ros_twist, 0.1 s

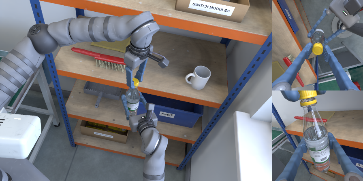R 553 9 112, 55 80 -23, 82 -57 0, 51. L 550 5 230, 0 0 -100, -100 6 0, 30. Camera 55 -291 940, 52 30 -80, 60 -79 10

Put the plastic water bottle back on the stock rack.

right_twist: {linear: {x: 0.000, y: 0.000, z: 0.000}, angular: {x: 0.00, y: 0.00, z: 0.00}}
right_gripper: {position: 0.048}
left_twist: {linear: {x: 0.001, y: 0.001, z: 0.008}, angular: {x: -0.03, y: -0.01, z: 1.98}}
left_gripper: {position: 0.020}
